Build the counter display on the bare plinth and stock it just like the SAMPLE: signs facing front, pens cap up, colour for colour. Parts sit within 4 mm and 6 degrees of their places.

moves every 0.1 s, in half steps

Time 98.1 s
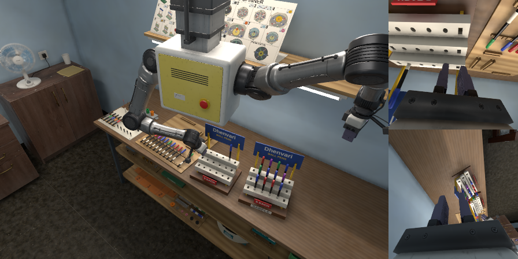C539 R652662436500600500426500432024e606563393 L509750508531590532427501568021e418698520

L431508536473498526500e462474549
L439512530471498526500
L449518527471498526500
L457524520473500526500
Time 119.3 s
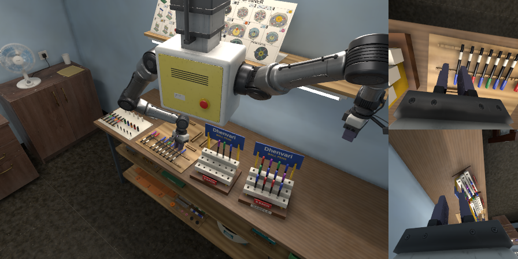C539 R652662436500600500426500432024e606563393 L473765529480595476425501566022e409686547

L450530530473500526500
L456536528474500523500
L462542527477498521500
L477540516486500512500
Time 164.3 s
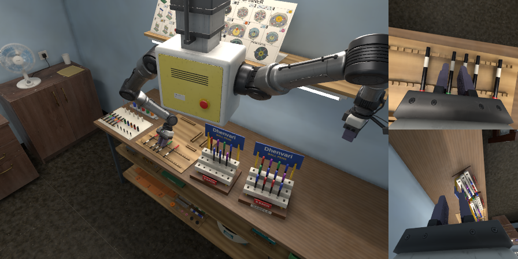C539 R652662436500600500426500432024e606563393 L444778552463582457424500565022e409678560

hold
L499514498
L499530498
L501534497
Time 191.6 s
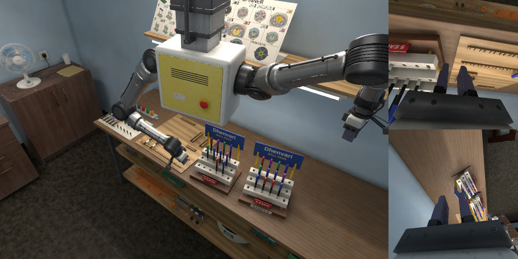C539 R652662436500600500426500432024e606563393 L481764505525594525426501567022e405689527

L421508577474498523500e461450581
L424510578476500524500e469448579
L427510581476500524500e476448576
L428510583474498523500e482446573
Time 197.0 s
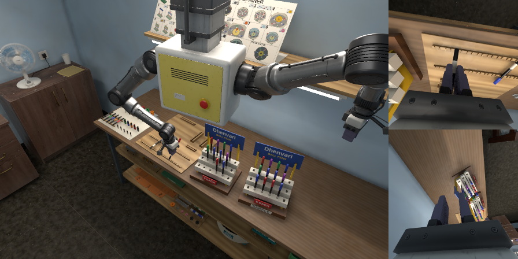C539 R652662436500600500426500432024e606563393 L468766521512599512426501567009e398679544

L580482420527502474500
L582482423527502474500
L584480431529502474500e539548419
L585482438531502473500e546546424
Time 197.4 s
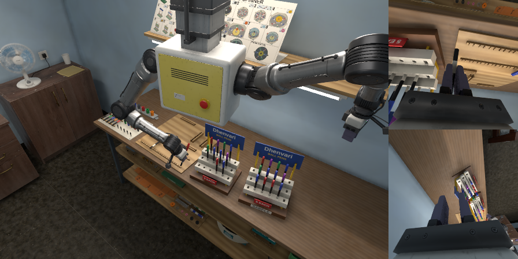C539 R652662436500600500426500432024e606563393 L485762504530590531426501568009e405689527

L585482447531502473500e553542432
L586482453531502473500e557538436
L588482461531500473500e561534443
L588484465529500474500e566532450
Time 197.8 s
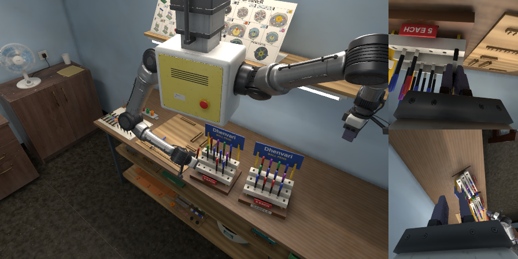C539 R652662436500600500426500432024e606563393 L504759494547573549427500568009e417698513

L591488480526502477500e568528462
L585494494521502480500e567524476
L560506507512500489500
L531518511
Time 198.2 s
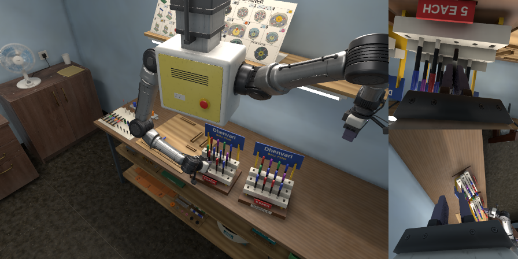C539 R652662436500600500426500432024e606563393 L521757492556557559427500569009e431703507

L509516509
L503508505
L500504500
hold
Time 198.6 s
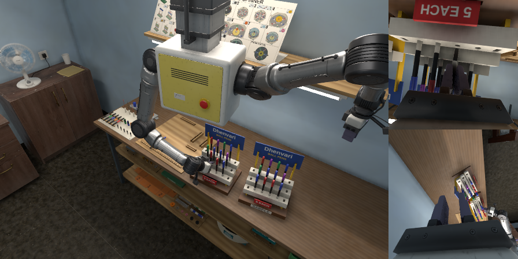C539 R652662436500600500426500432024e606563393 L522760493556558559427500569009e432703507

hold
hold
L500510500
L498520501
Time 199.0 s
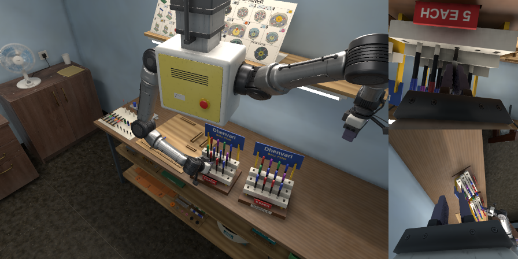C539 R652662436500600500426500432024e606563393 L522761493556558559427500569009e433704507

L501528502
L500530500500502500500
L500526500
L500520500
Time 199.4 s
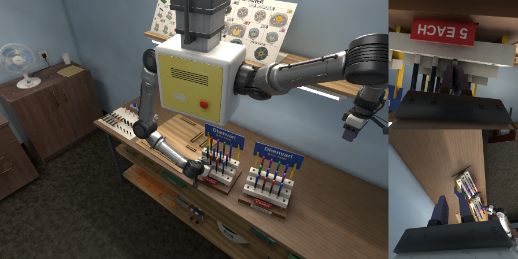C539 R652662436500600500426500432024e606563393 L522767493557558559428500569009e435704507

L500512500
L500508500500500500504
L500504500
hold
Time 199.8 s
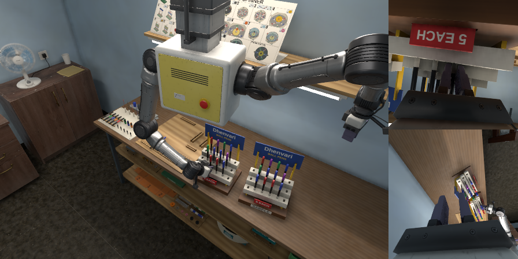C539 R652662436500600500426500432024e606563393 L522768493557558559428500569013e436704507

hold
hold
hold
hold
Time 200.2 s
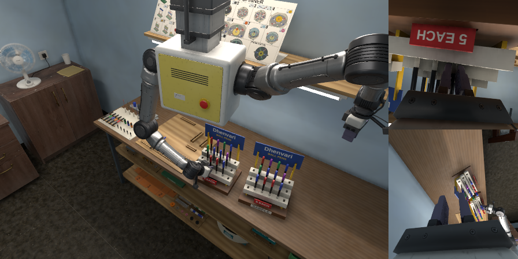C539 R652662436500600500426500432024e606563393 L522768493557558559428500569013e436704507

L487494489500500500509
L474488475
L451482462496500502500e466490491
L436478464492498506500e453484495
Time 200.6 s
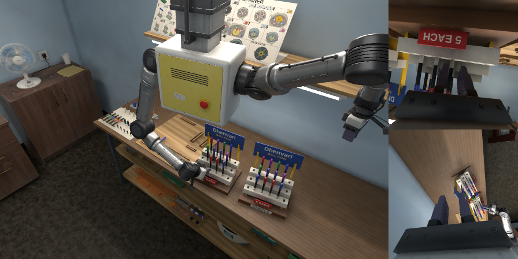C539 R652662436500600500426500432024e606563393 L515766488556559558428500569022e432703505

L427484491485498515500e438478514
L425494521477500521500e433476535
L427500542473500526500e433472549
L428500544471498526500e437470553
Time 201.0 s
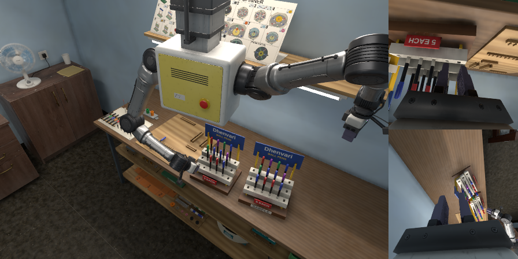C539 R652662436500600500426500432024e606563393 L499764492545576547427501569022e418698511

L430500543473498526500e444470556
L428502549473498526500e448468561
L429504555473500526500e453464565
L429506559473500526500e460462570
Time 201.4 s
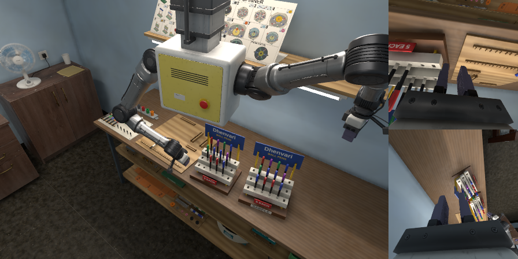C539 R652662436500600500426500432024e606563393 L484765502529591530427501568022e407691524

L430508566471498526500e466460577
L432508569471498526500e471458578
L433510575471498526500e478454579
L434512577473498526500e483454576
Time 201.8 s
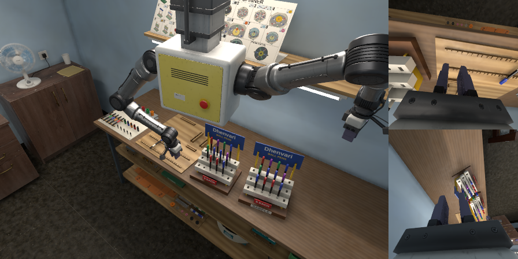C539 R652662436500600500426500432024e606563393 L470766518510599510426501567022e400682540

L433512580473498526500
L432510578471498526500
L432508578471498526500
L434508577471500526500
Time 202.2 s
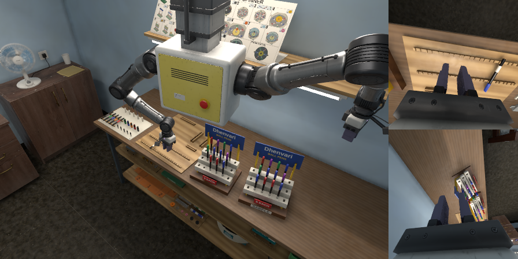C539 R652662436500600500426500432024e606563393 L455768534492599489425501566022e398672554

L434510577471500526500
L434508577471498526500
L434508577471498526500
L434508577473498526500
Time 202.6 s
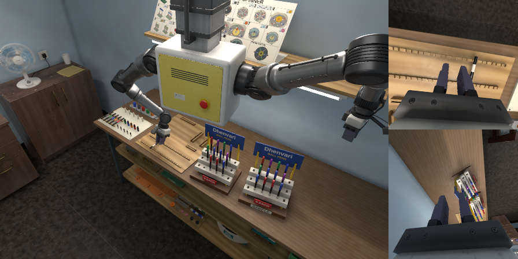C539 R652662436500600500426500432024e606563393 L441770551474591469424500565022e399667563

L440514572474498523500
L449522563477498521500
L468528539485500515500e534520514
L488532515e528520506
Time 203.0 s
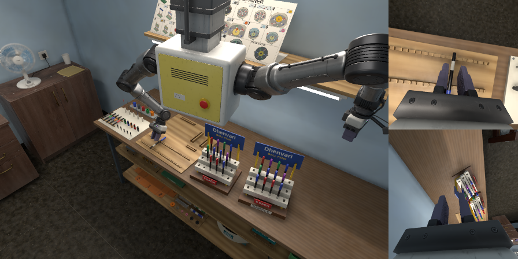C539 R652662436500600500426500432024e606563393 L432775562463582456424500565022e405669567

L496524502
L497512499
L500502500500500500500
hold
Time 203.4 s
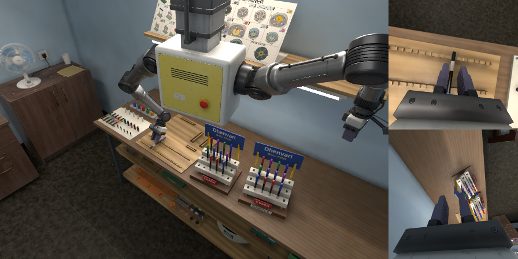C539 R652662436500600500426500432024e606563393 L432778562463582456424500565022e407671567

hold
hold
L500516500
L500530500
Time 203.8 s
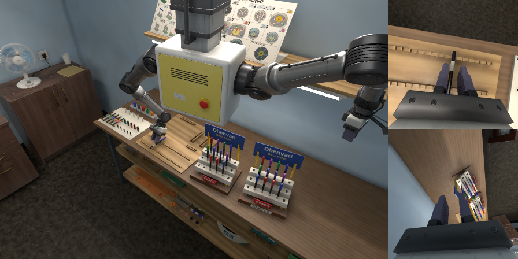C539 R652662436500600500426500432024e606563393 L432780562463582456424500565022e408672567

L501534497
L502530499
L500522500
L500514500500500500486
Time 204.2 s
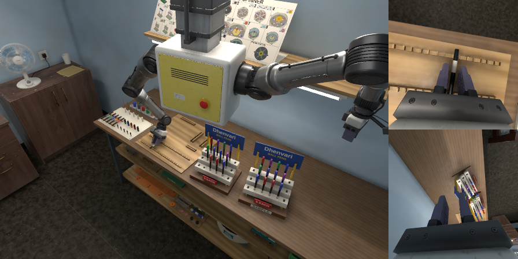C539 R652662436500600500426500432024e606563393 L432785562463582456424500565022e412676566

L498508501
L500506500
hold
hold
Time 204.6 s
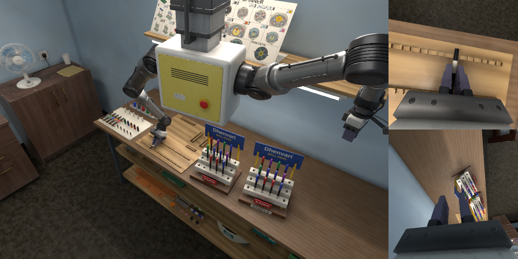C539 R652662436500600500426500432024e606563393 L432786562463582456424500565009e413677565

hold
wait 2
L501500502500500500497
hold
hold
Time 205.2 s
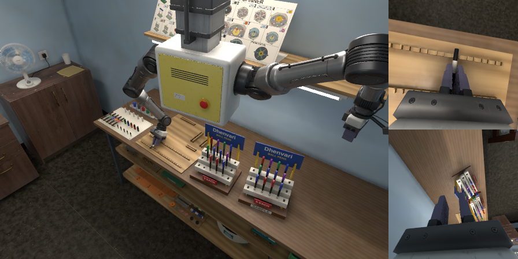C539 R652662436500600500426500432024e606563393 L432786562463582456424500565009e413677565

hold
L499482498
L503464496502500499500
L512448485506500495500
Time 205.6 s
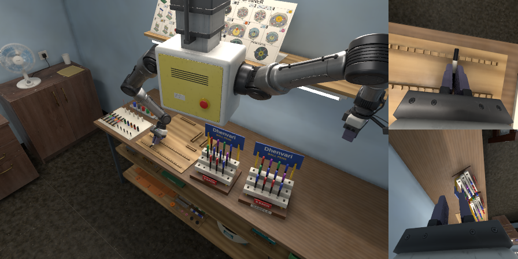C539 R652662436500600500426500432024e606563393 L433781562463583457424500565009e410675566

L528444467512500489500
L544458446519500481500
L557474432526502475500
L564484424527502474500
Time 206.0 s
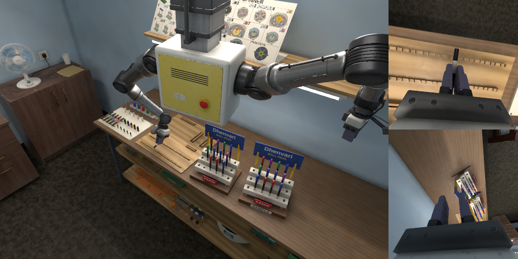C539 R652662436500600500426500432024e606563393 L443773550476593471425500566009e401668564

L565486426527500474500
L563486426527500474500
L563484426527500474500e492520463
L563482426527502474500e497526459
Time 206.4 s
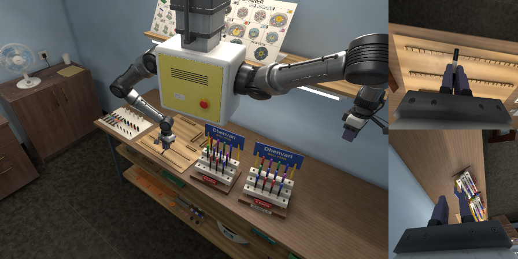C539 R652662436500600500426500432024e606563393 L456770534493599491425501566009e399671557

L564482428529502474500e498534449
L563482426529500474500
L564482428527500474500
L563482431527502474500
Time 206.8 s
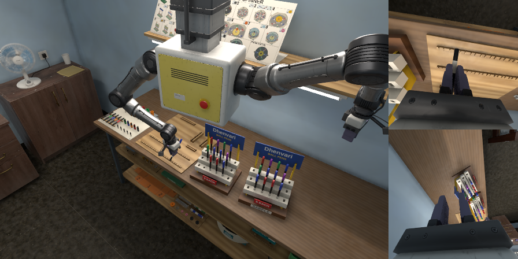C539 R652662436500600500426500432024e606563393 L470766519512599511425502567009e399679544

L564482433529502474500
L563482435530502475500e520538431
L563482444530502475500e528536436
L567480451529502474500e528534438
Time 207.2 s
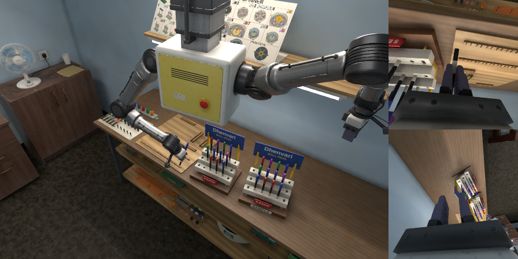C539 R652662436500600500426500432024e606563393 L483762506530590531427501568009e403687529

L563482456527500474500e529532440
L563484465529500474500e533530447
L566484470529502474500
L566484475529502474500
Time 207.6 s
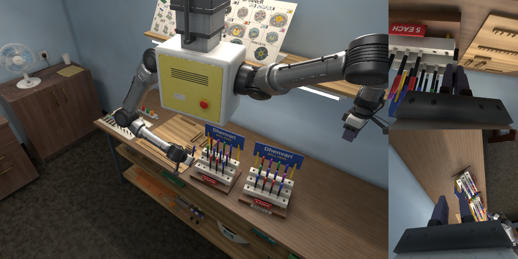C539 R652662436500600500426500432024e606563393 L497759498546574548427501568009e410694518

L565484477527502474500
L570490491525502478500
L571496506520502483500e555526489
L552508513511500490500
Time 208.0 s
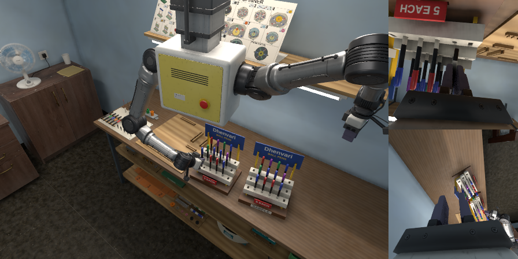C539 R652662436500600500426500432024e606563393 L512757497556558559428500569009e421699511

L527516513
L506516508500500500500
L502508504
hold
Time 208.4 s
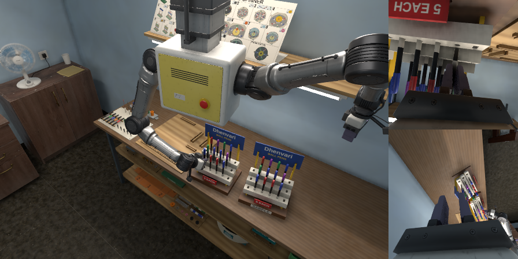C539 R652662436500600500426500432024e606563393 L514760499557557559428500569009e424701512

L500502500
hold
hold
L500510500
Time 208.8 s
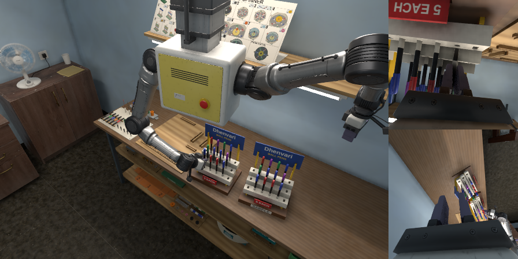C539 R652662436500600500426500432024e606563393 L514760499557557559428500569009e424701512

L500520500
L500528500
L500530500
L499526498
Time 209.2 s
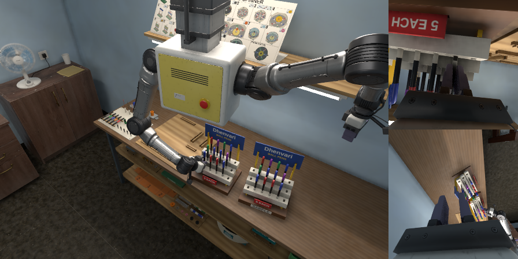C539 R652662436500600500426500432024e606563393 L514766499557557559428500569009e426702511

L500520500
L500514500
L500508500500500500504
hold
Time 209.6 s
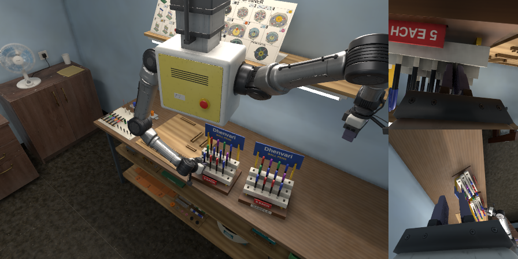C539 R652662436500600500426500432024e606563393 L514768499557557559428500569009e428702510

hold
hold
hold
hold
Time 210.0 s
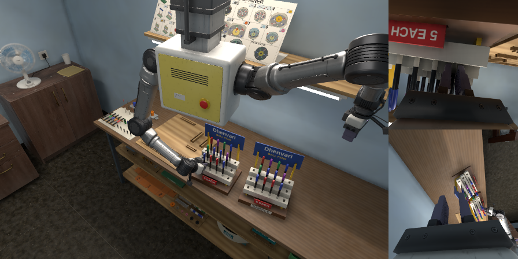C539 R652662436500600500426500432024e606563393 L514768499557557559428500569013e428702510

hold
L491496491500500500509
L480492479
L463484463
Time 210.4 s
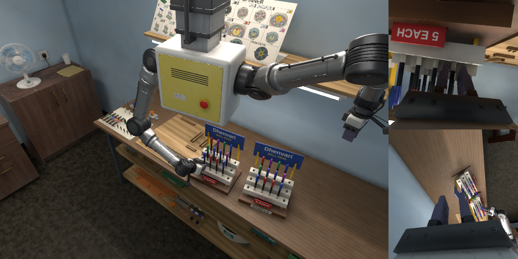C539 R652662436500600500426500432024e606563393 L511767496557557559428500569022e426701509

L450476456e467486488
L434468464e452480498
L420462481500500500540e438472507
L412458492500500500540e431464515
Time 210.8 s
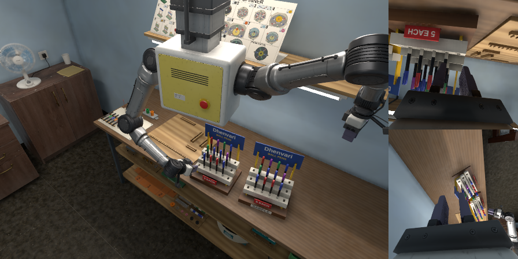C539 R652662436500600500426500432024e606563393 L496760489557558559428500569035e416697509

L414458495500500500540
L421462496
L428468497
L446476496
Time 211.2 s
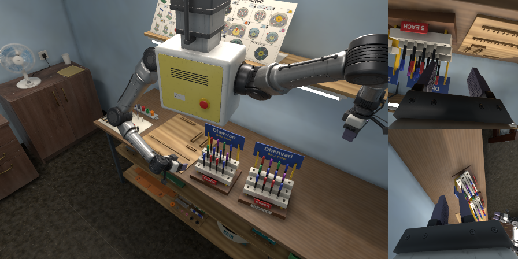C539 R652662436500600500426500432024e606563393 L479752488557558559428500569070e403689512

L466484500
L485492501
L494496501
L497498499
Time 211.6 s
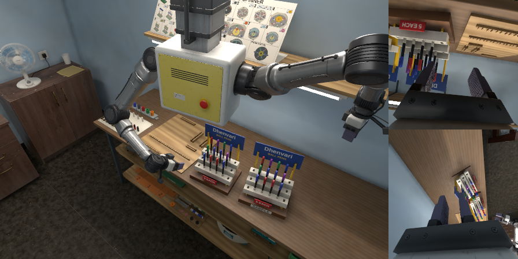C539 R652662436500600500426500432024e606563393 L476750488557558559428500569070e400686513

hold
hold
hold
hold
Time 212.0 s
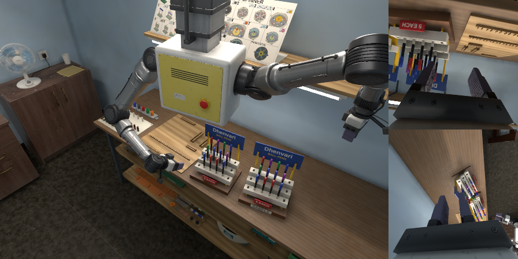C539 R652662436500600500426500432024e606563393 L476750488557558559428500569070e400686513

hold
hold
hold
hold
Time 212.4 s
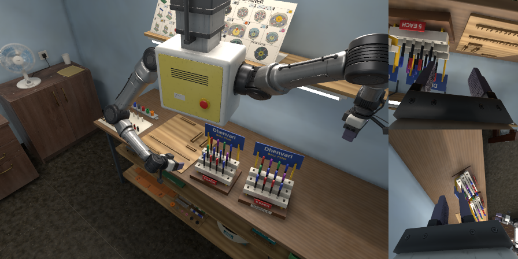C539 R652662436500600500426500432024e606563393 L476750488557558559428500569070e400686513

done
